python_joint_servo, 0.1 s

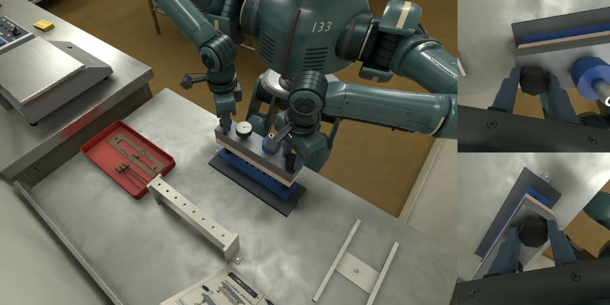R joints 138 26 -127 127 -58 59 130, 323 -99 192, 0 0 -100, -80 -60 0, 35. L joints 104 37 -94 120 -78 89 -131, 362 108 191, 0 0 -100, -54 -84 0, 34. Torso joints 365. Base. Camera 741 172 730, -49 -32 -81, -47 88 -6
right.servo_j([2.416, 0.453, -2.221, 2.212, -1.011, 1.032, 2.277])
right.gripper.move(0.035)
left.servo_j([1.814, 0.653, -1.634, 2.090, -1.360, 1.553, -2.285])
left.gripper.move(0.034)
torso.move(0.365)
base.move(0.000, 0.000, 0.000)

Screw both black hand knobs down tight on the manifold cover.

right.servo_j([2.471, 0.413, -2.277, 2.213, -0.956, 0.976, 2.540])
right.gripper.move(0.000)
left.servo_j([1.795, 0.653, -1.610, 2.085, -1.368, 1.571, -2.591])
left.gripper.move(0.000)
torso.move(0.364)
